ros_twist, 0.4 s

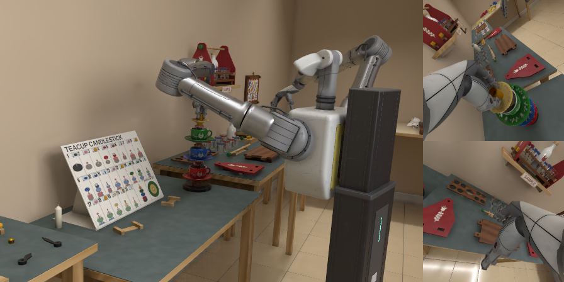R 503 -486 331, 0 0 -100, 100 0 0, 104, tips 9 -10 133, 25 112 135, 7 113 135, -11 113 131. L 647 -33 329, 0 1 -100, -35 94 1, 19, tips 15 -32 134, 26 -68 136, 7 -67 135, -11 -45 61. Base. Camera -585 1363 570, 63 -76 -19, -76 -65 5

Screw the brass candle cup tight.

right_twist: {linear: {x: 0.000, y: 0.000, z: 0.000}, angular: {x: 0.00, y: 0.00, z: 0.00}}
right_gripper: {position: 0.104}
right_thumb: {thumb_x: 0.000, thumb_y: 0.000, thumb_z: 0.000}
right_index: {index_x: 0.000, index_y: 0.000, index_z: 0.000}
right_middle: {middle_x: 0.000, middle_y: 0.000, middle_z: 0.000}
right_ring: {ring_x: 0.000, ring_y: 0.000, ring_z: 0.000}
left_twist: {linear: {x: 0.000, y: 0.000, z: 0.000}, angular: {x: 0.00, y: -0.01, z: -2.03}}
left_gripper: {position: 0.004}
left_thumb: {thumb_x: -0.002, thumb_y: -0.003, thumb_z: -0.001}
left_index: {index_x: 0.000, index_y: 0.000, index_z: 0.000}
left_middle: {middle_x: 0.000, middle_y: 0.000, middle_z: 0.000}
left_ring: {ring_x: 0.000, ring_y: -0.005, ring_z: -0.002}
cmd_vel: {linear: {x: 0.000, y: 0.000}, angular: {z: 0.000}}
